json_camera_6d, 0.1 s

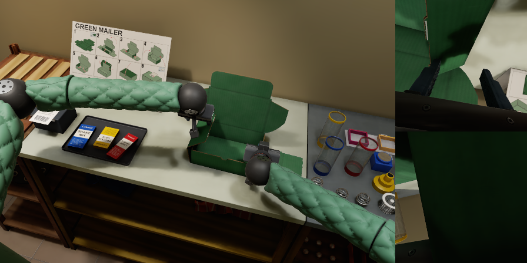R 231 48 1143, 22 -32 92, -96 -21 16, 2. L 4 -41 1118, 9 26 96, -97 -21 15, 62. Base. Camera 896, 4 -71 -71
{"right": {"position": [0.231, 0.048, 1.143], "rotation": [-0.145, 0.922, 0.360, -0.964, -0.214, 0.159], "gripper": 0.002}, "left": {"position": [0.004, -0.041, 1.118], "rotation": [-0.238, 0.944, -0.227, -0.967, -0.208, 0.150], "gripper": 0.062}, "base": [0.000, 0.000, 0.000]}

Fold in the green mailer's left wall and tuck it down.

{"right": {"position": [0.230, 0.054, 1.151], "rotation": [-0.143, 0.925, 0.352, -0.966, -0.208, 0.155], "gripper": 0.000}, "left": {"position": [0.023, -0.018, 1.134], "rotation": [-0.239, 0.944, -0.228, -0.966, -0.209, 0.150], "gripper": 0.062}, "base": [0.000, 0.000, 0.000]}
